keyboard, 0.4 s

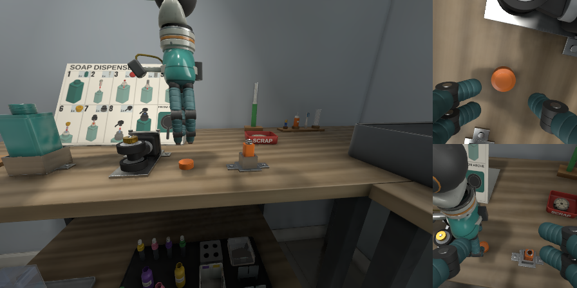R 34 -150 234, -22 65 72, 96 0 29, 60, tips 0 -39 145, 12 38 146, -12 39 146. L -69 68 313, -1 100 2, -26 -2 96, 41, tips 0 29 146, 12 -29 147, -12 -29 147. Base. Head 24 17. Camera 147, 0 29 96, 100 0 0

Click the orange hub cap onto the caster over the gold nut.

L> d1 f15
